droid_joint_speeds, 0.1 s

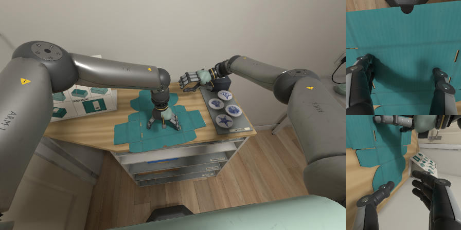R joints 85 31 -110 43 -24 71 45, 715 -157 131, 1 91 -42, -14 42 90, 39, tips 0 -29 145, 23 27 146, 0 27 146, -23 27 146. L joints 102 -1 -123 79 -58 17 78, 553 -22 17, 1 -1 -100, 6 100 -1, 126, tips 0 77 144, 23 -74 146, 0 -75 146, -23 -74 147. Torso joints 726. Base. Head -8 50. Camera 132 -12 608, 63 -9 -77, -14 -99 0

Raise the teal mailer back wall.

[0.00, 0.00, 0.00, 0.00, 0.00, 0.00, 0.00, 0.68, 0.000, 0.000, 0.000, 0.000, 0.000, 0.000, 0.000, 0.000, 0.000, 0.000, 0.000, 0.000, 0.03, 0.03, 0.02, 0.18, 0.02, -0.07, -0.13, 0.07, 0.000, 0.000, 0.000, 0.000, 0.000, 0.000, 0.000, 0.003, 0.009, 0.000, 0.000, 0.000, -0.001, 0.000, 0.000, 0.00, 0.00, 0.00]
